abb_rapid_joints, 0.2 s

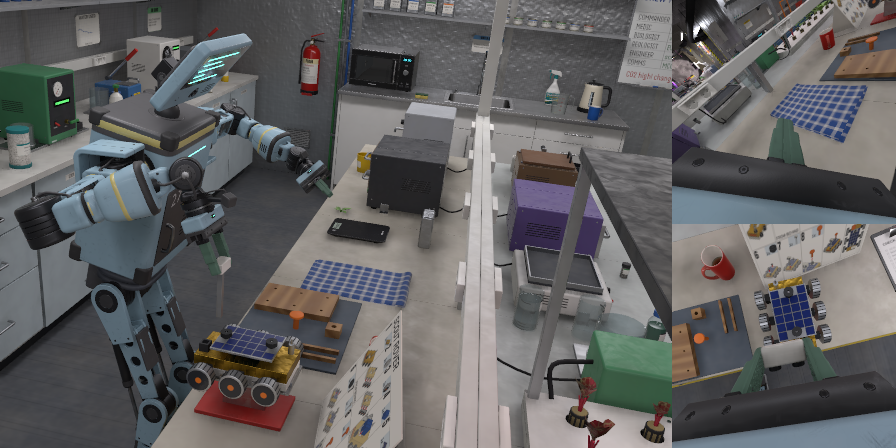R joints 104 92 -68 116 87 -91 25, 391 -500 323, 42 -7 -91, -4 -100 6, 51. L joints 105 96 -113 115 164 -19 48, 447 386 211, 73 -61 -31, -63 -43 -64, 0. Torso joints 501. Base. Camera 843 -1728 953, -16 92 -37, 98 20 9
T_ROB_R: MoveAbsJ [103.9,91.6,-68.4,116.0,86.5,-90.7,25.1], vmax, fine, tool0;
T_ROB_R: g_MoveTo 51.0;
T_ROB_L: MoveAbsJ [105.4,96.3,-112.8,115.2,164.4,-18.5,48.5], vmax, fine, tool0;
T_ROB_L: g_MoveTo 0.0;
Set_torso [500.9];
Set_base [0.0,0.0,0.0];

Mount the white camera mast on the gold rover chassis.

T_ROB_R: MoveAbsJ [105.9,95.9,-70.7,112.6,87.0,-89.0,17.7], vmax, fine, tool0;
T_ROB_R: g_MoveTo 40.3;
T_ROB_L: MoveAbsJ [105.3,96.4,-112.3,115.3,163.9,-18.5,49.0], vmax, fine, tool0;
T_ROB_L: g_MoveTo 0.1;
Set_torso [499.8];
